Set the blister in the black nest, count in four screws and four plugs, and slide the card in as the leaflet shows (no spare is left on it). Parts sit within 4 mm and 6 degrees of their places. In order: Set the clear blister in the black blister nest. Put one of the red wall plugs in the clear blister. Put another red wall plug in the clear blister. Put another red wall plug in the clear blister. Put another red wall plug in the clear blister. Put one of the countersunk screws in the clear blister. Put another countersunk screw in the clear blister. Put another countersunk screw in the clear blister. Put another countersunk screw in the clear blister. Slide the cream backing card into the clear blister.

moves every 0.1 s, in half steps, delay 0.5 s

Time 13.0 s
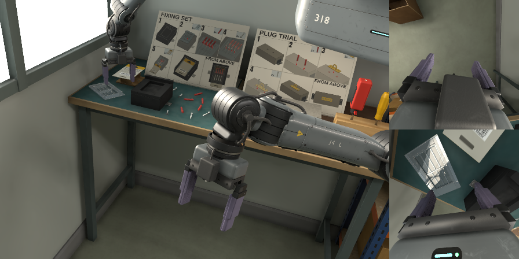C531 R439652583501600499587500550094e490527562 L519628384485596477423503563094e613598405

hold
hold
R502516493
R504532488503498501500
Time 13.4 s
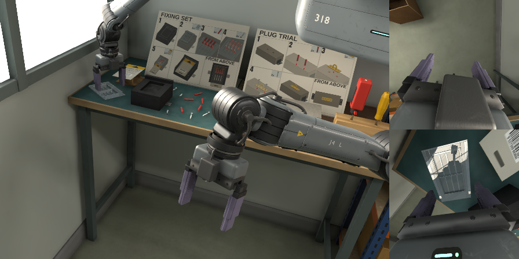C531 R432657583500600500577500564094e488538558 L519628384485596477423503564094e613598405

R505532490
R503520497500500500491
R499508503
R499504503
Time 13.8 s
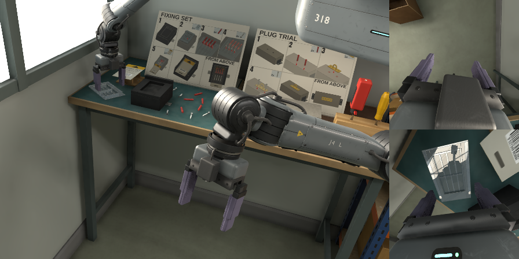C531 R432657583500600500576500565094e488539557 L519628384485596477423503563094e613598405

hold
hold
hold
hold
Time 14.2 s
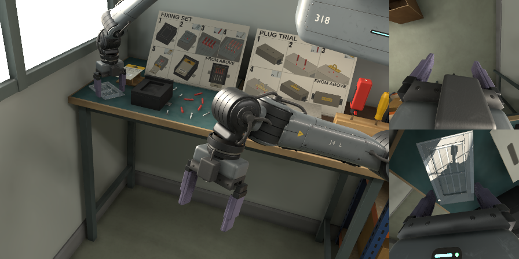C531 R433663581500600500575500566094e488542556 L519628384485596477423503563094e613598405

hold
hold
R502498499
R502492495500502500500
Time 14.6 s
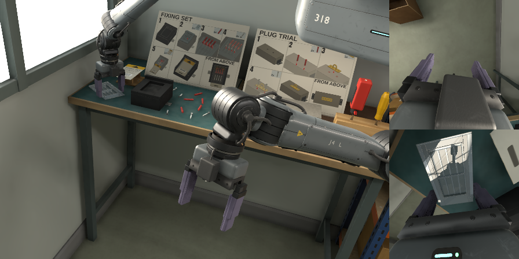C531 R433663582500600500576500566087e488543556 L519628384485596477423503564094e613598405

R504472477500512500500
R510452458500526500500
R533424468500546500500
R561406486500564500500
R590430496500572500500e543390539
R614470491500576500500e548420535
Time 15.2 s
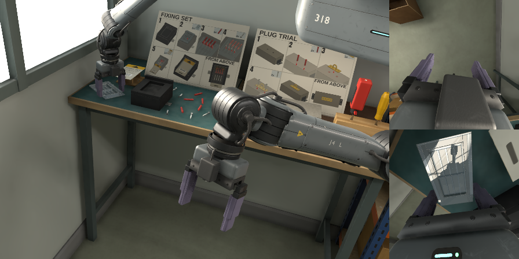C531 R433662580500600500577500564086e488542556 L519628384485596477423503564094e613598405

R624500487497572499500e544450531
R612512492497564499500e531468520
R580512496499546498500e519482512
R544508498500526500500
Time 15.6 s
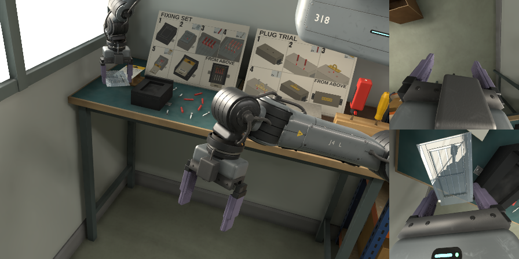C531 R443645575499600501596500530086e492520563 L519628384485596477423503563094e613598405

R518504497500510500500
R506500500499502498500
hold
hold
